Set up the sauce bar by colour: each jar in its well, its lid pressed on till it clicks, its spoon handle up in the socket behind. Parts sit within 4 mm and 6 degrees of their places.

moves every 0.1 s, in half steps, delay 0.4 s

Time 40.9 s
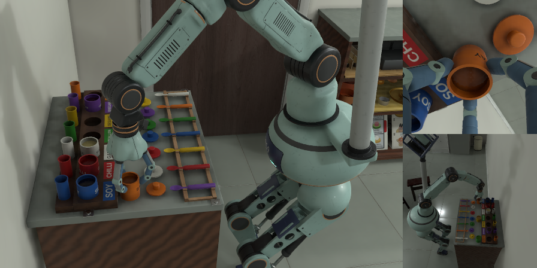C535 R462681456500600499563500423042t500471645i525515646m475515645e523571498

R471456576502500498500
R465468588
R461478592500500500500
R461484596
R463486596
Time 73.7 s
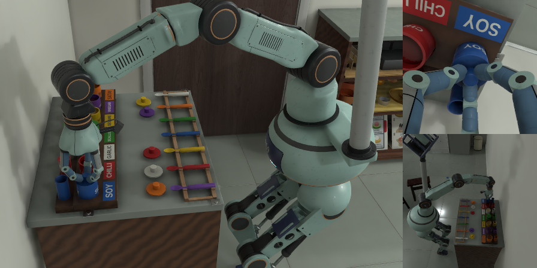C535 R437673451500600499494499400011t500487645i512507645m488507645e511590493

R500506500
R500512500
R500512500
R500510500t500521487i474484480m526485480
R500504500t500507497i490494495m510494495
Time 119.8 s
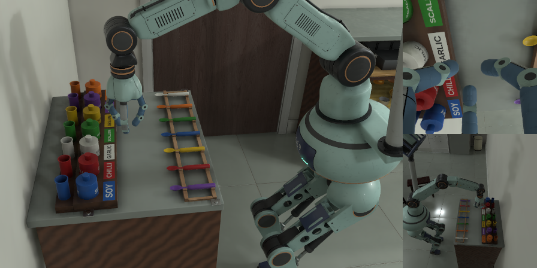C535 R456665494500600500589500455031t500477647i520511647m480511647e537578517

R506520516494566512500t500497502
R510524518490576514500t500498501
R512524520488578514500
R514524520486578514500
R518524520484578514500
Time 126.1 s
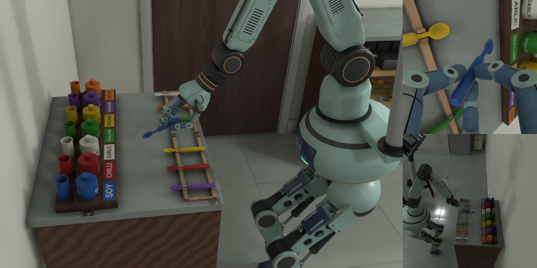C535 R480673508438577485425448541011t500487645i513507644m490508646e564552526

R429466429536442510500m505492496
R431468429536440508500i501501501
R435470431538440510500i497498498m505493496
R437468431538440512500t500506497i495497497m506493496
R441470433538438512500t500507497i496498498m507492496
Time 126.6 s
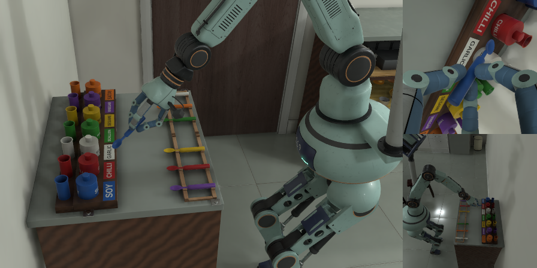C535 R458663489442579482424439478012t500487646i514508645m489507646e557558520

R443474437538438512500i496498498m507491495
R447476441538438512500
R451478444538438514500t500508496
R455482446536436514500
R460484452536436514500
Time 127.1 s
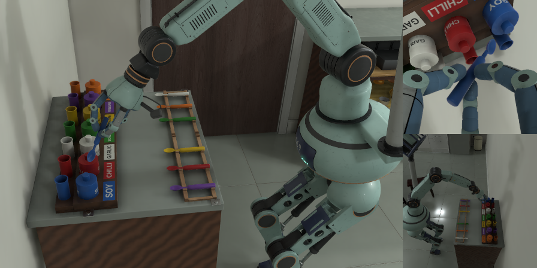C535 R441655470447582479458453422011t500487646i513507644m489507646e547568512

R464488458536436514500
R468492462538436514500
R474496468536436514500
R478500476534438512500
R482506484532442512500
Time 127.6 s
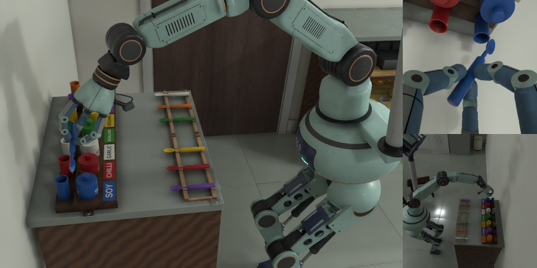C535 R428649454451584478522488403011t500487645i512507644m489506646e537583505

R486510488528448512500
R490510492520464508500
R496510496512480504500
R498506500506490502500t499507497i500499500m506492495
Rt499505497i501500500m505493496
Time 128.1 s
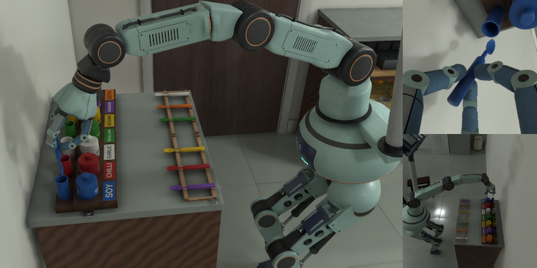C535 R423650448454586478570520431011t500487645i512507644m489506646e531601499

hold
hold
R502512500502500502500
R506522502502500506500
R508530502502500504500
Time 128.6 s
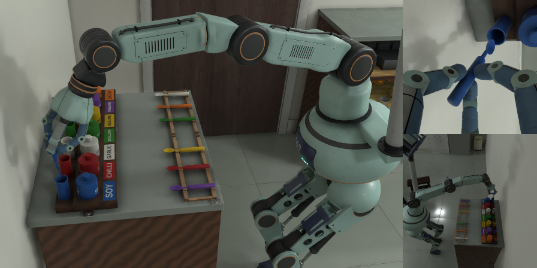C535 R422651448455587479576525440011t500487645i513507644m489506646e529605498

R506536502502500502500
R502544498
R500542498498500500500
R500536500
R502528500498500498500
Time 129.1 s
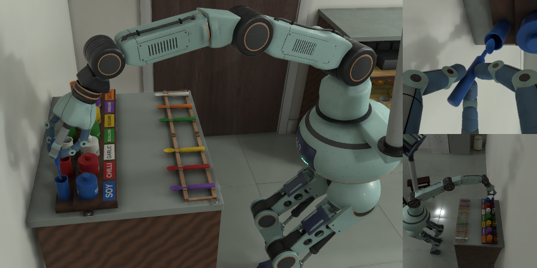C535 R424658448452586480575528441012t500486645i514507644m489506645e531599499

R500520498
R500516500
R500510500
R500506500
hold
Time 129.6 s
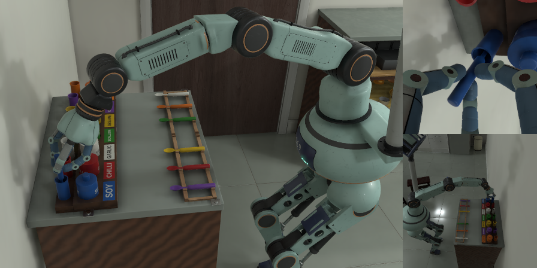C535 R424667448453586479575527440012t500486645i514507644m489506645e531601499

hold
Rt499507498i498498500m506493496
Rt499508497i497497499m507492495
Rt499507497i498498499
Rt499505498i501500500m504493497
Rt500503499i502501501m503495498
Rt500502499i503502501m501497499
Rt500501499i502501501m501498499
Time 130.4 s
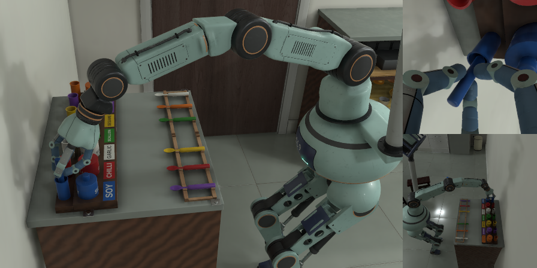C535 R424668448453586479575527440013t500486646i515507645m489506646e530601499

Rt500501500i500499500m501499500
Rt500499500i499500499m499500500
Rt500497500i501501499m498501500
Rt500496500i503502500m496502500
Ri501500500
Rt500496500i501501501m495503500
Rt500497500i501501501
Ri502502501m497502500
Ri502502502m498501501
Ri502502501
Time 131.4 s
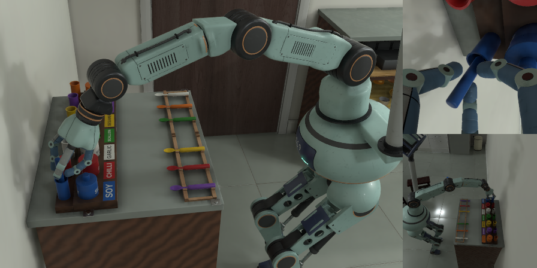C535 R424669448453586479575527440021t500481646i516508645m485509646e530601499

hold
Rt500499500
hold
hold
hold
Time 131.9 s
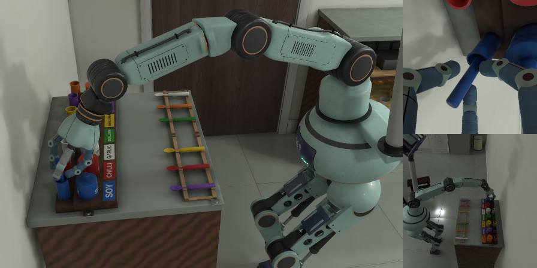C535 R424668448453586479575527440027t500479646i519511646m481511647e530601499

hold
R500482500498502500500
R502460502496506500500
R508440504486518496500
R514432504472534490500
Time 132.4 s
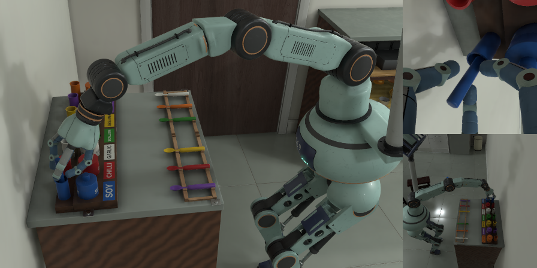C535 R424668448453586479575527440028t500478646i519511646m481511647e530601499

R518448506460548486500
R520474508454556482500
R524494508452560480500
R526506508454562478500
R530514510454564478500
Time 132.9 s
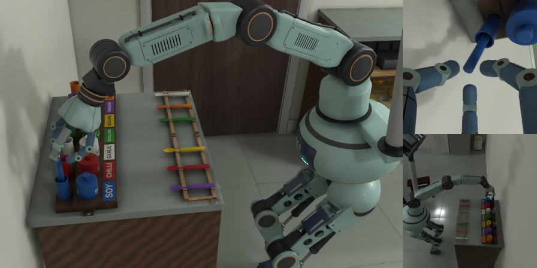C535 R427654449452583473555504416028t500478646i519511646m481511647e534590502

R534520510454562478500
R538524514454562478500
R542526516454562478500
R548530518454564476500
R552532519456566476500
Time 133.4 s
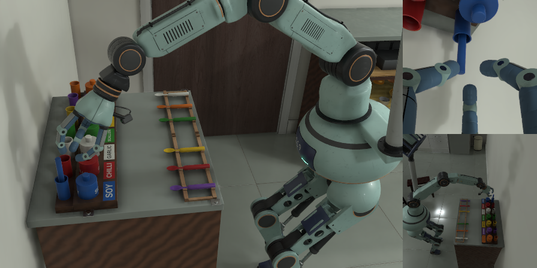C535 R435657451449579465497458409028t500478646i519511646m481511647e540578507

R558534521458566478500
R564536523458564478500
R570536529458564478500
R574536533458566480500
R582538535460566482500
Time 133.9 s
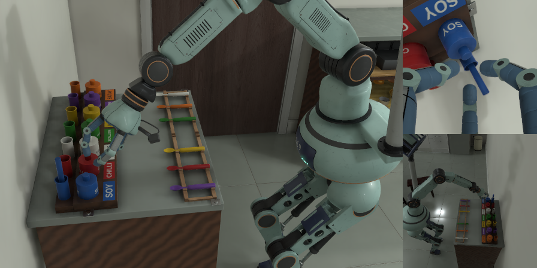C535 R447664456443575465446434447028t500478646i519511646m481511647e547569510

R590540539460564482500
R598536543462564484500
R604534545464564488500
R609532549466562490500
R611528551466558492500
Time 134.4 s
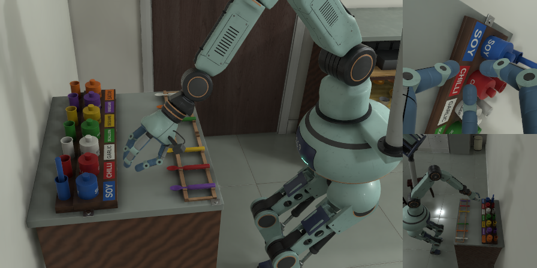C535 R468674465437573473423439517028t500478646i519511646m481511647e555562511

R602522547472550494500
R588520541478540498500
R552516523486524500500
R520512510494510498500
hold
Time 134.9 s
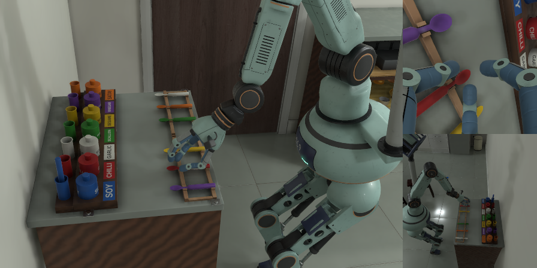C535 R500682479431571487446461575028t500478646i519511646m481511647e563556510

R502502500
hold
hold
hold
hold
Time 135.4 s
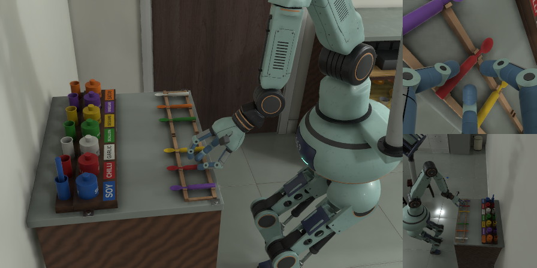C535 R505684482430570489452465581028t500478646i519511646m481511647e564557508

R498500500
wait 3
R500510500
R500520500
R500524500
R500522500
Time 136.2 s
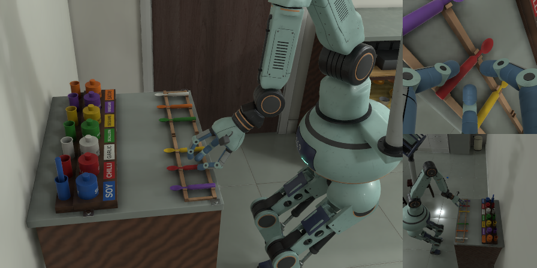C535 R505684482430571489452465580028t500478646i519511646m481511647e564557508

R500516500
R500510500
Rm497499500
Rt500500501
Rt500503501i496498500m502495500
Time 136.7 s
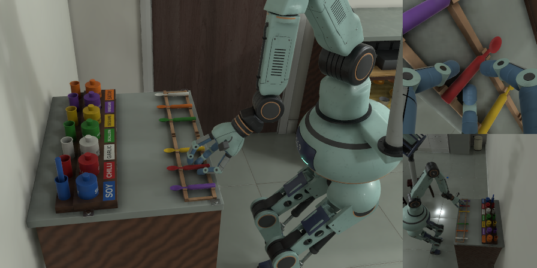C535 R505689482430570489452465580027t500478646i519511646m483512646e560561505

Rm501496501
Rt500504500
Rt500504500i496498500m502496500
Rt500504500i501500500m503496500
Rt500504500i500499500m503496500
Rt500504500m501498500
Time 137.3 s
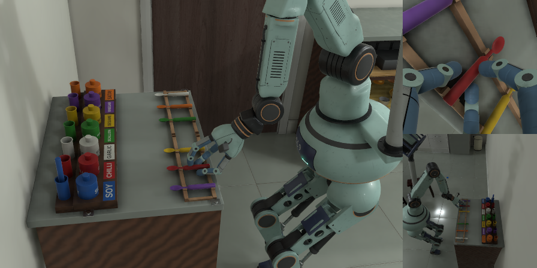C535 R505690481430571489452465580020t500482646i516509646m486511646e559561505

Rt500501499i496497498m502497498
Rt500504498i491495496m506495496
Rt500507496i487493494m510493494
R500502500502500500500
R502502500
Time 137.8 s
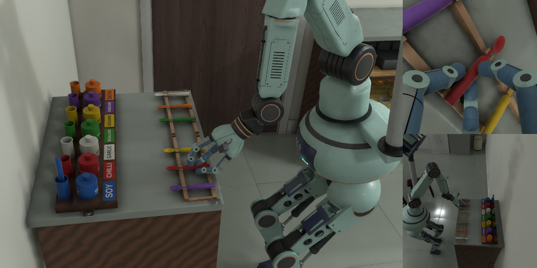C535 R505690482430570489452465580016t500486647i517510647m488508647e559561505

Ri489494495
Rm510494494
hold
R500496500
R498486500
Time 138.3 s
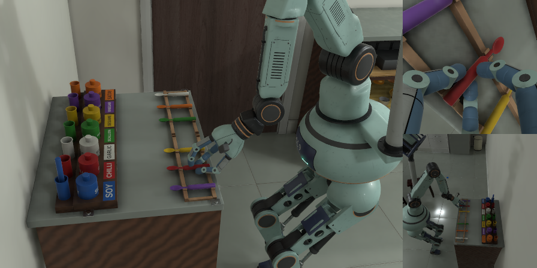C535 R505690482429570489452464580014t500486646i515509646m489507646e559561504

R486470500502496498500
R466454498506490498500t500505498i496498499m507496497
R434446495512482498500i498499500m506495497
R400444491518470500500
R380446489522458502500i498499499m506494496
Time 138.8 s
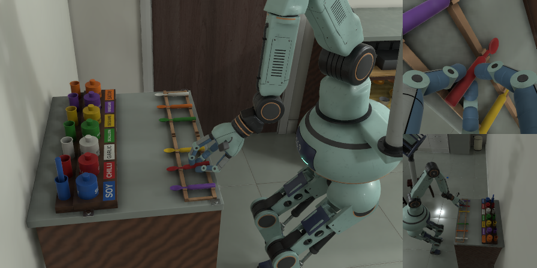C535 R503686481430570489451464579011t500487646i512507645m489508646e562559507

R374448487528452504500
R376450487532446508500
R384456485534440510500t500506497i496498498m508493495
R390458485540438512500t500507496i495498497m509492494
R398460483542436512500t500508496
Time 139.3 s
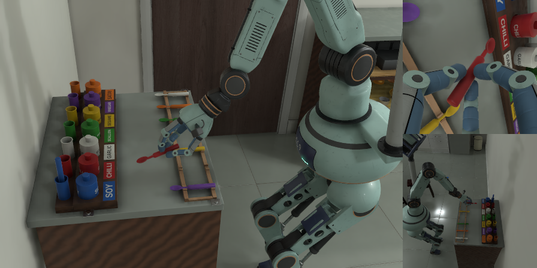C535 R477672479434573481431451553011t500487646i512507645m489508646e562555516

R408464481544436512500
R418468481544436514500i495498498m509492494
R428474483546436514500m509491494
R434476483548434514500
R440478485550436511500
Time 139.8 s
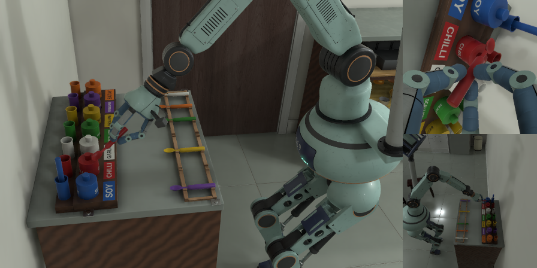C535 R446660474442577472426437478011t500487646i512507645m489508646e551563517

R448482487550438511500
R454484484552440511500
R458486486554440511500
R464486488554442509500
R468486490556442507500
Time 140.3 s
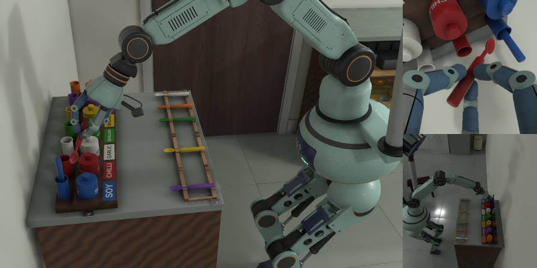C535 R431655471449583476460453421010t500487646i512507645m489507646e540575513

R474490490556448507500
R480492492552454505500t499508496i496498499m509490494
R488494494542464504500
R494500498528478502500
R498502498516488502500t499507496i499499499m508491494
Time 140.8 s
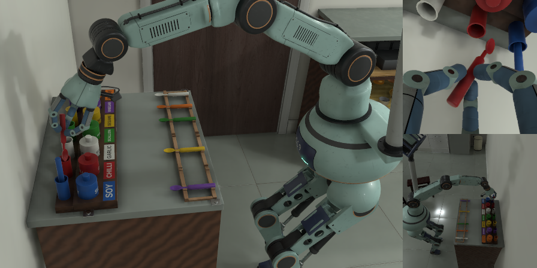C535 R422652468451587495513501401010t500487646i512507645m489507646e532592505

R498502498t499505498i501500500m506492496
Rt499506497m507492495
Rt499506497
Rt499506497
R502506500502500502500
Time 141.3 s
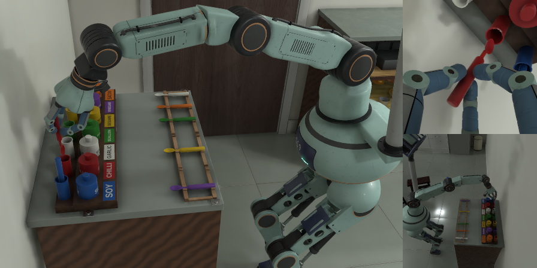C535 R420651468450586506532525409011t500486646i512507645m489507646e530600500

R506516500502500508500
R508526500502500508500
R508534500502500506500
R502542500
R500542500498500500500
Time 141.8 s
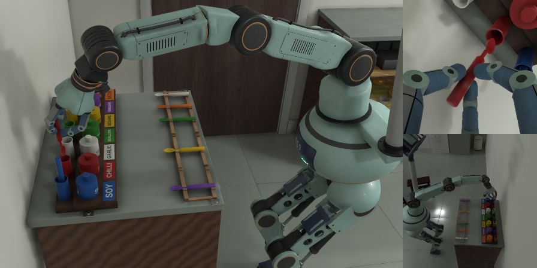C535 R420653468448585506532526409011t500486646i512507645m489507646e532597501

R500540500
R500534500498500500500
R500526500
R500520500
R500514500
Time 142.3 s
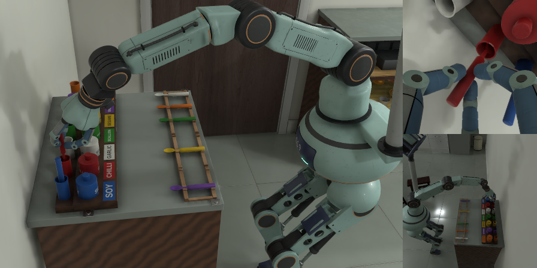C535 R421664468446584506531527409011t500486646i512507645m489507646e532595501

R500508500
R500504500
hold
hold
Rt499507496i498500499m508491494
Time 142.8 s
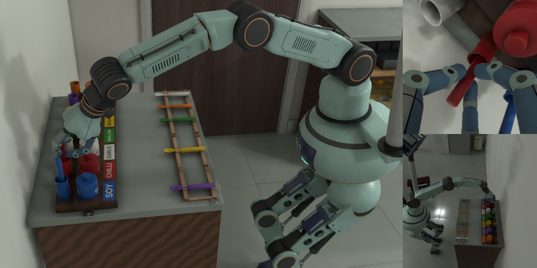C535 R421668468446584506531527409011t500486646i512507645m489507646e531597501

Rt499508496i497499499m509490494
Rt500504498i499500500m505495497
Rt500500501i501500500m500501500
Rt500499500i501501500m499501500
hold
Rt500499500i502501501m499500500
Rt500496500i504502501m497501500
Rt500493500i506503501m493503500
Rt500494500m494503500
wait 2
Ri501501500
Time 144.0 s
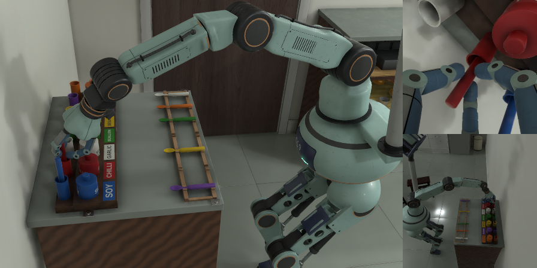C535 R421669468446584506531527409020t500482646i516509646m485509646e531597500

hold
hold
hold
hold
hold
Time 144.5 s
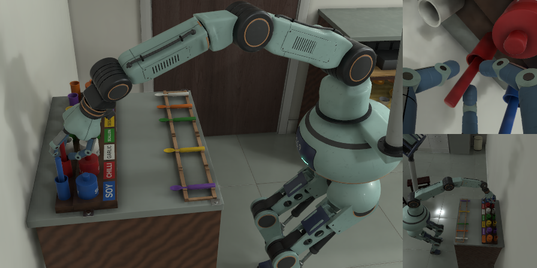C535 R421669468446584506531527409028t500478646i519511646m481511646e531597500

hold
hold
hold
hold
hold
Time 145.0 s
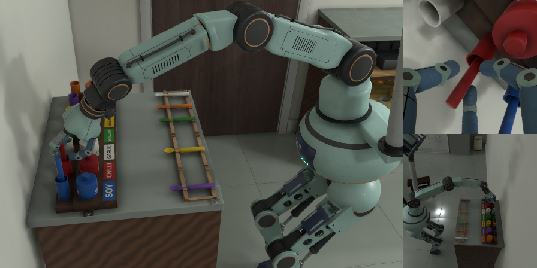C535 R421669468446584506531527409028t500478646i519511646m481511646e531597500

hold
hold
hold
R500484500496502502500
R500466500492508504500
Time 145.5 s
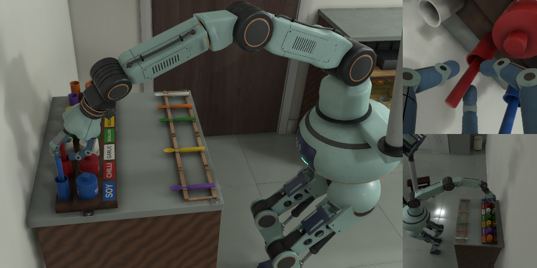C535 R421669468446584506531527409028t500478646i519511646m481511646e531597500

R502454504482522510500
R504454504470534516500
R510460508458540520500
R516472510452544518500
R522486516446544515500
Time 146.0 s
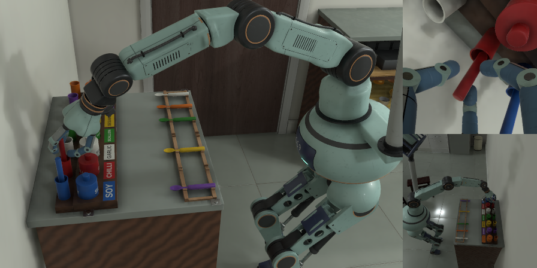C535 R421662468443582505522521405028t500478646i519511646m481511646e533592502

R528498522440542511500
R534508534438540505500
R540516546438538499500
R545522554442536493500
R545526564446536489500
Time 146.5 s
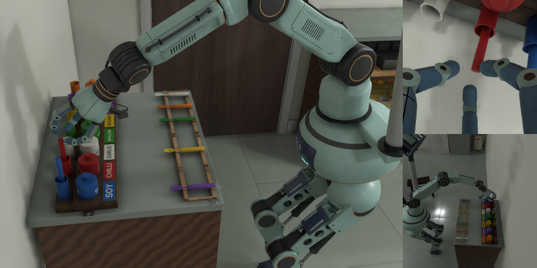C535 R425656471431572494483475405028t500478646i519511646m481511646e541576508

R549530576448536487500
R553534587448538485500
R553534597452538482500
R551532599458536480500
R549530602462536482500
